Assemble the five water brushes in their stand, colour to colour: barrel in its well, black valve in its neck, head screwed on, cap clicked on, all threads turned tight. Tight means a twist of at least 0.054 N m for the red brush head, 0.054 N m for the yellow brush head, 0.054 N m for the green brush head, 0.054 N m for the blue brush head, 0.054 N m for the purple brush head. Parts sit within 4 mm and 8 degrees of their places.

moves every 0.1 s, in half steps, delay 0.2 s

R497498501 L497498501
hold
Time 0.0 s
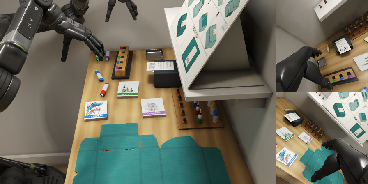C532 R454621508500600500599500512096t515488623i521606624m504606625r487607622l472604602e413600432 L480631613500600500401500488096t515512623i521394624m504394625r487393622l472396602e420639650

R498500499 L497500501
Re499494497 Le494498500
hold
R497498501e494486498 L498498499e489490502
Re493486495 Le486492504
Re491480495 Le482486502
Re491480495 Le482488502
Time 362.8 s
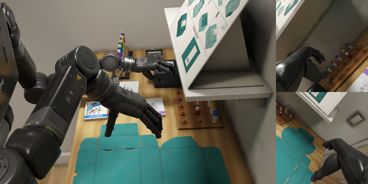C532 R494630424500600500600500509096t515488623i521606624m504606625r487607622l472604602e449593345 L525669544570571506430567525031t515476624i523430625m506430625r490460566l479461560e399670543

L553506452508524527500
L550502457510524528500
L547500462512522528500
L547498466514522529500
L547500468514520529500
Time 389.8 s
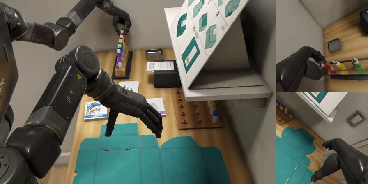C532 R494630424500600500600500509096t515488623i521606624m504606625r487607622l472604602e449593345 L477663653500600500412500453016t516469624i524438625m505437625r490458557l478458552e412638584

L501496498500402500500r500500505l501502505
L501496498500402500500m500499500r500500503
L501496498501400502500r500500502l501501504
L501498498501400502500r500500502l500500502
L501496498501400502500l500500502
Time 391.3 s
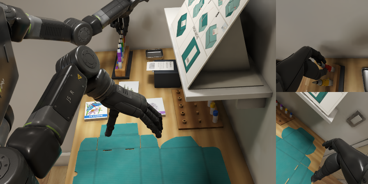C532 R494631424500600500600500509096t515488623i521606624m504606625r487607622l472604602e449593345 L478663652499600500557501418012t515468624i524440626m506440625r490460566l479461560e438628574

L496500499500580500500t501492498i500506498r500500497l501499497
L496498499500596500500t501491497i499507498m500504498r500500497
L496496499500604500500t501488496i499507498m500504498l500500498
L498496499500606500500t501486495i498508497m500505498r500500497l500500498
L498496499499608498500t502485495i498509497m500506498l500500498
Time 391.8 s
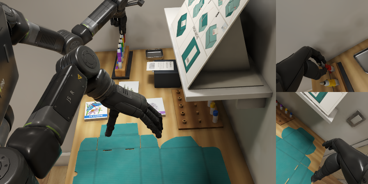C532 R494631424500600500600500509096t515488623i521606624m504606625r487607622l472604602e449593345 L478664652499600500500500400009t515466624i524441625m506442624r491460561l479460555e428640574

L498496499499606498500t502484494i498510496r499500497l500499498
L498496499499604498500r499499498l500499498
L498496499499606498500t501486495i499509497
L498496499499598498500t500494498i499504499m500502499r501500500l500501500
L499496498498580499500t500501500i499500500m500499500r501501501l500501501
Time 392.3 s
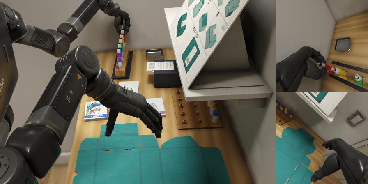C532 R494630424500600500600500509096t515488623i521606624m504606625r487607622l472604602e449593345 L477664653499600500413500451008t516465624i524440625m506443624r490459558l479459552e412639583

L499496498498538499500t500501500i499499500
L499498496500494500500t500502500i500498500m500498500
L501500496500458500500t500502500i500498500m500498500
L499498496500440500500t500504500i500496500m500494500r500500501
L499496498500424500500t500505500i500496500m500494500r500500502l500500502e505546465
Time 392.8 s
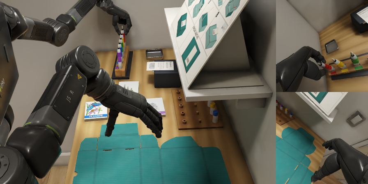C532 R494631424500600500600500509096t515488623i521606624m504606625r487607622l472604602e449593345 L478664652500600500403500475013t516468624i523438625m506441624r491460559l478460553e413632588

L501498498500410500500m500495501r499499505
L501498498500402500500m500497501l500501505
L501498498501400502500t499501501
L501496498501400502500r500500502l501500504
L503496497501400502500r500500502
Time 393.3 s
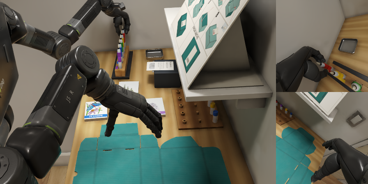C532 R494630424500600500600500509096t515488623i521606624m504606625r487607622l472604602e449593345 L477664652500600500454500411024t516473624i523434626m506434625r490460564l478461557e417644578

L501496498501402502500r500500502
L501498498501400502500t500497500i501502500m500502500
L501498498501410502500t500493500i501505500m500505500
L499496498501424502500i500505500m500505500
L498494499501450502500t500494500i500506500m500505500
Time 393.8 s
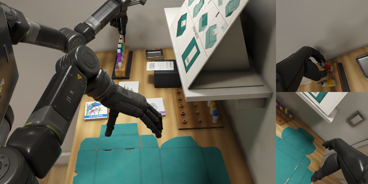C532 R494631424500600500600500509096t515488623i521606624m504606625r487607622l472604602e449593345 L478664652500600500531499405022t515472625i524435626m506434625r490460566l479460559e430638574

Lt500497499i500502500m500501500
Lt501491497i499504498m500503498r500500499l500500499
Lt501489496i499505498m500504498r500500497l500500497
Lt501491497
Lt501489496i499507498m500505498r500500497
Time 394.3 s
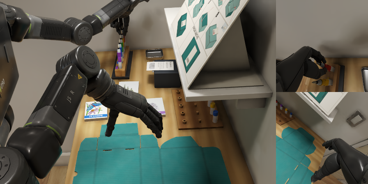C532 R494631424500600500600500509096t515488623i521606624m504606625r487607622l472604602e449593345 L478664652499600500557500418010t515465624i524439625m506439625r490460565l479460559e439627574

Lm500506498r500500497l501500498
L499496498500516500500l501499498
L499498498500544500500r500500497l501499498
L497498497499572498500l500500498
L495498497499592498500r500499497l500500498
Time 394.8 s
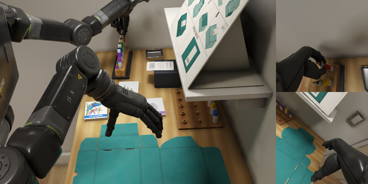C532 R494631424500600500600500509096t515488623i521606624m504606625r487607622l472604602e449593345 L478664652499600500545500411009t515464624i524440625m506440625r490460560l479460555e436631574

L495498497500602500500t501487496i498508498l500500498
L496498499500606500500t501485495i498509497m499506497r500499498l500499498
L498498499499604498500t501483494m499507497
L498498499499604498500r499499499l500499499
L498496501500608500500t501484494l500499499
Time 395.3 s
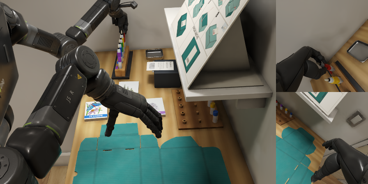C532 R494630424500600500600500509096t515488623i521606624m504606625r487607622l472604602e449593345 L478664652499600500460499409008t515464624i524440625m506441624r490459557l479459552e419644576

L498496501500606500500r500499499
L498496501499600498500t501492498i499505499m500503499
L499496498498586499500t500499500i500501500m500499500r500501500l500501501
L499496498498554499500t500501500i500499500r500501501
L499498498499508498500t500501500i500498500m500498500
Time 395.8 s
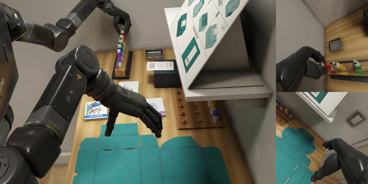C532 R494630425500600500600500509096t515488623i521606624m504606625r487607622l472604602e449593345 L478664653499600501403499475010t515465624i524440626m505440625r490458556l478458551e413634587

L499498496500468500500t500502500i500498500m500498500
L499498496500444500500t500502500i500497500m500497500
L499498496500426500500t500506500i500496500m500494500r500500502l501501502
L499498498500414500500m501496501r500499504l501502503
L501498498500404500500r500501505l501501505
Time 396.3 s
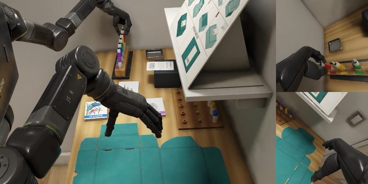C532 R494630424500600500600500509096t515488623i521606624m504606625r487607622l472604602e449593345 L478664652500600500410500456016t515467624i524437626m505437625r490459557l478459552e412636585

L501498498500400500500t500502500i500499500
L501498498500402500500r500500502l500500503
L501496498500400500500r500500502
L503496497501400502500t500501500r500500502l500500502
L503496497501400502500r500500502
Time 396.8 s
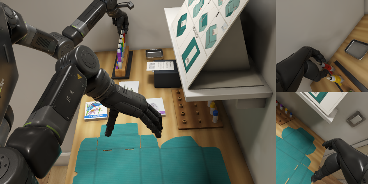C532 R494630424500600500600500509096t515488623i521606624m504606625r487607622l472604602e449593345 L478664652501600499474500403024t515472624i524434626m506433626r490459563l479461558e418644577

L502496499501408502500t500495500i500506500m500506500r500500502
L499496498501420502500t500495500
L498496499501444502500i500507499m500506499
L498496499501474502500t500496500m500504499
L498496499500492500500t500496500i500502500
